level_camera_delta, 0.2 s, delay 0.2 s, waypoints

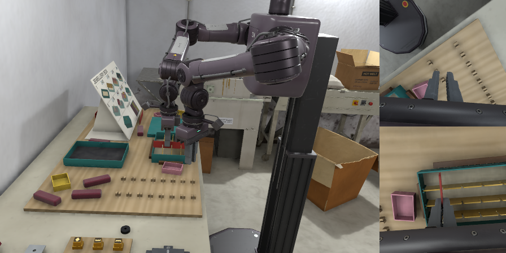R -56 513 1059, -1 100 0, -2 0 100, 2. L 31 469 857, 1 100 0, -63 0 -78, 12. Base. Camera 592, 2 38 92, 100 -6 0

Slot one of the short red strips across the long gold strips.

R500502500500500500498 L500501499 B500500500
